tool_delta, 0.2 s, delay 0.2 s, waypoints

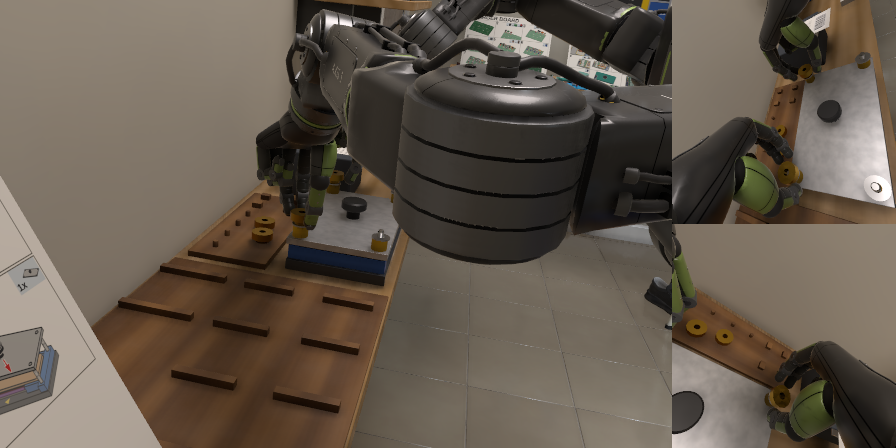R 22 253 876, 1 100 1, -94 0 33, 32, tips 15 23 124, 24 70 126, 6 70 126, -10 40 62, -22 40 57. L -15 252 699, 0 100 -1, 38 -1 -92, 31, tips 16 -23 124, 24 -70 125, 6 -70 125, -10 -41 62, -22 -40 55. Base. Camera 327, 3 35 93, 100 -10 0

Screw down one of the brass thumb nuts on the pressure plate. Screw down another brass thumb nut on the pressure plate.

R499500500499501424499t500500500i500499499m500500500r500500503l501500502 L500500500501501424499t501500500i500501500m500500500r500500504l501501504 B500500500
